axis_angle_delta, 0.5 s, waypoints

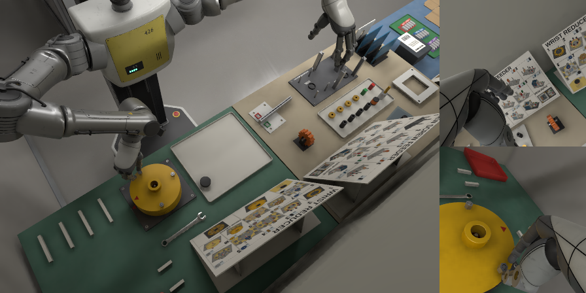R 458 -244 84, 0 0 -100, 53 -85 0, 6, tips 16 34 135, 17 66 135, 7 47 80, -11 43 71. L 591 382 405, 0 0 -100, -100 0 0, 104, tips 9 10 133, 25 -112 135, 7 -113 135, -11 -113 131. Base. Camera 915 -279 1025, -35 31 -88, 60 80 4

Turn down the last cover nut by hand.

right position: -0.5 1.7 0.0; rotation: -0.74 -0.67 0.06 0.1; gripper: 0.4; thumb: 0.1 0.2 -0.1; index: 0.0 0.0 0.0; middle: 0.0 0.0 0.0; ring: 0.0 0.0 0.0
left position: 0.1 0.1 -0.1; rotation: -0.17 0.98 0.03 0.1
base: 0.0 0.0 0.0
